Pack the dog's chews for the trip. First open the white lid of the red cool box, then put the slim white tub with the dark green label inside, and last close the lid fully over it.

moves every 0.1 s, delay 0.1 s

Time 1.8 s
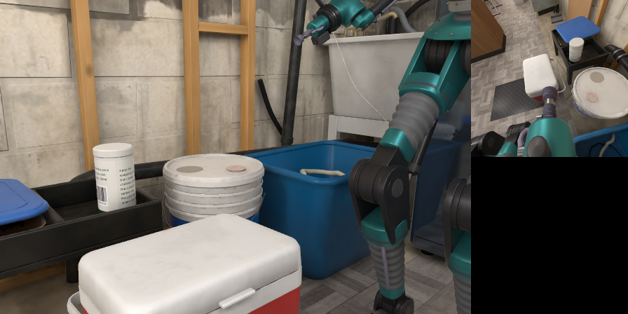C512 R540481494426550455447499585040e632419519

hold
R498501496499500499500
R496503490499501497500
R492505482498502494500
R488506473496503491500
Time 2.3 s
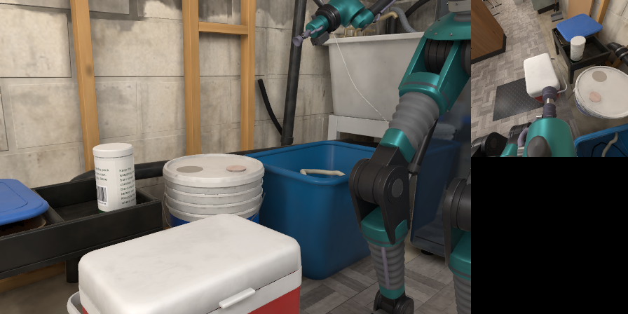C512 R539482491427552455448502585040e631420521

R485507465495504488500
R483507458495505486500
R482506454495506485500e437528529
R482506453495506485500e435536515
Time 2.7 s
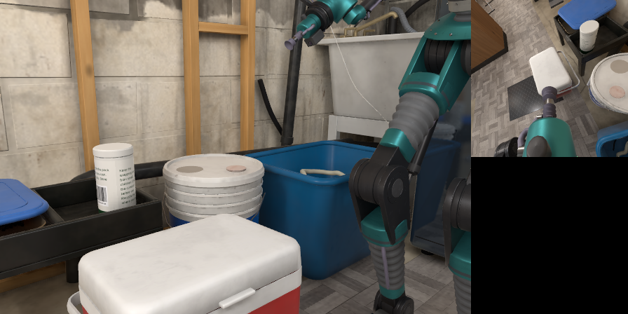C512 R531485475435561455456518588040e615426534

R482505453496506484500e438541501
R483503454497507484500e443543487
R484501453497507485500e450544475
R484499453497508485500e456545464
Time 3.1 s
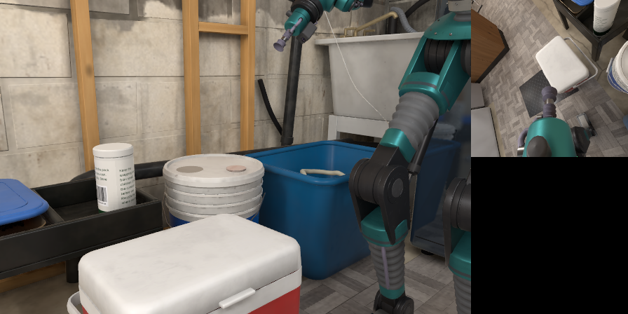C512 R523487454446572456471533590040e589444535

R483498453498508485500e461542454
R484496452498508486500e465537446
R485494451498508486500e469532441
R485493452499508486500e472526437
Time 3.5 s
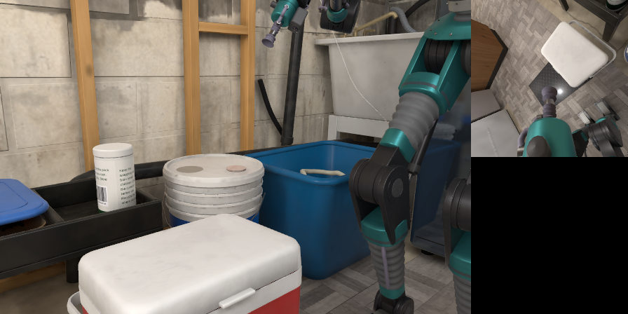C512 R516486433457580459490541591040e571462516

R486492454499508487500
R488491458499508489500
R491491466500506491500
R494493475500504493500
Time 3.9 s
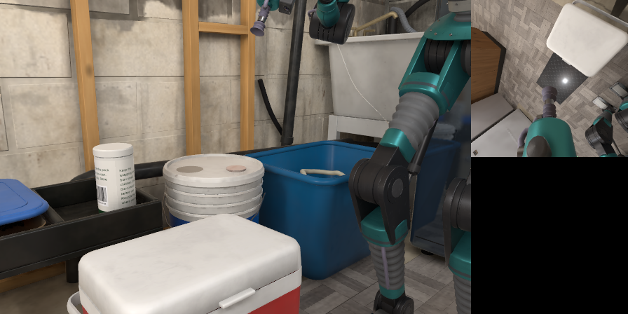C512 R510483414468587462509542590040e560470490

R496496485500503496500
hold
hold
hold
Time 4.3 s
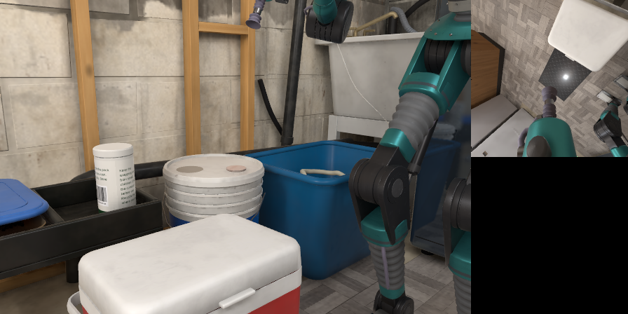C512 R509481408471588463514542590040e556471480

R500500500
hold
R500503500
R500507500e495505504
R501511501e491509507
R501514501e490512506
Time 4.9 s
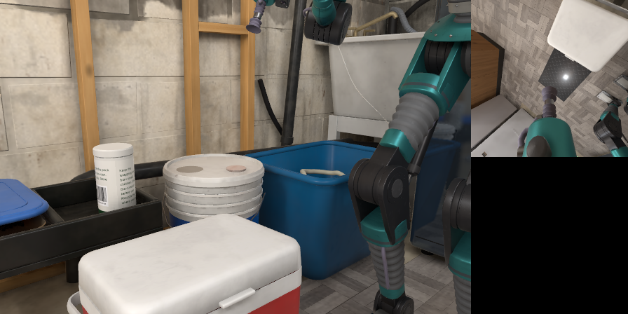C512 R509483408471589464514541590040e555471481

R500516500e491515505
R500519500500500500500e491517505
R500523500e492518505
R500526500e493518506
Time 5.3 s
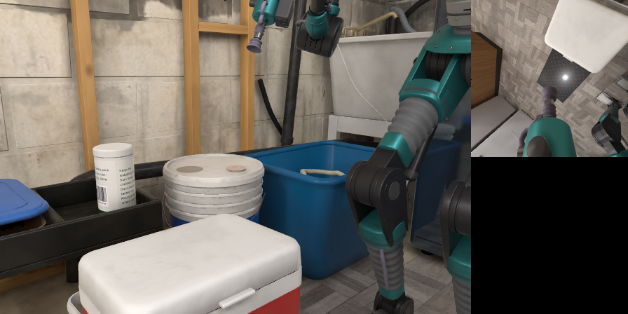C512 R509492409471589464514541590040e551478484

R500525500e494518506
R499521500e494518504
R500521500e495518503
R500522500e496518503
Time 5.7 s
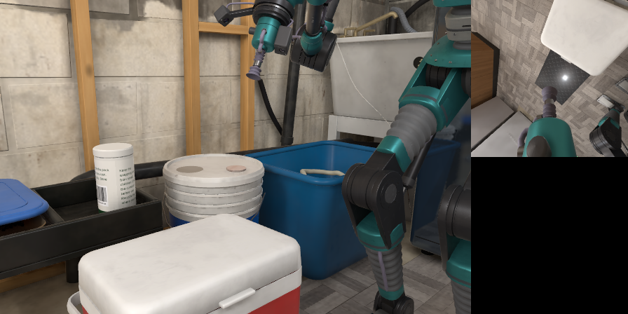C512 R509502408471589464514541590040e549486487

R500520500e496518502
R500519500e495518502
R500521500e495518502
R500521500e496519502
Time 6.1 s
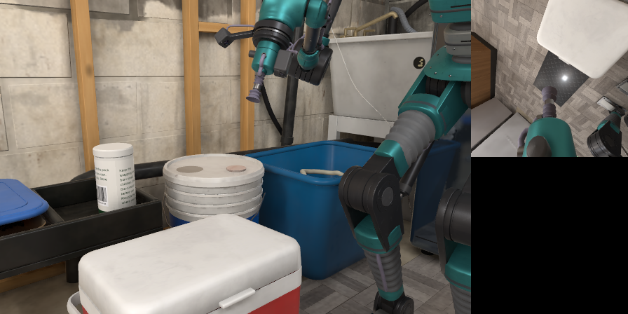C512 R509511408471589464514541590040e547494488

R500521500e496519501
R499522500e495519502
R499521500e495519501
R500520500e495520501
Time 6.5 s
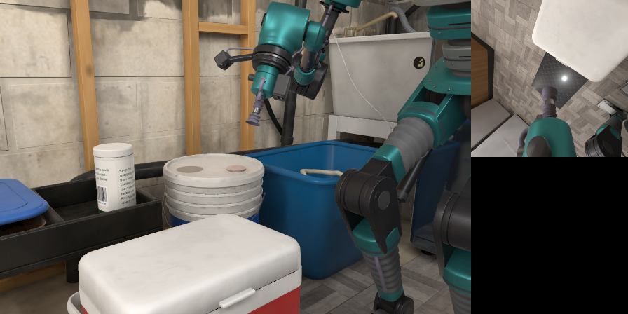C512 R509521408471589464514541590040e545502489

R500521500e495520501
R500521500500500499500e495520501
R500521500e495520501
R500521500e495521501
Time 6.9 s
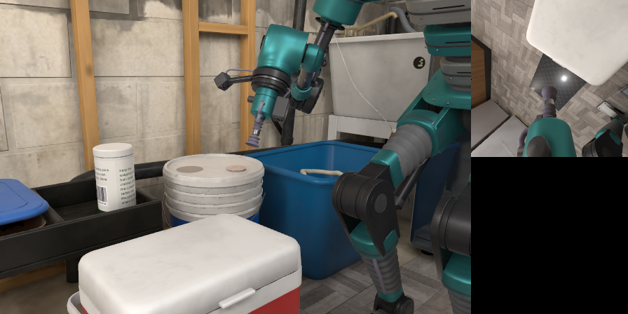C512 R509530408472589464514541590040e543511490

R500521500e495521501
R500521500e495521501
R500521500e495521501
R500519500e495521500
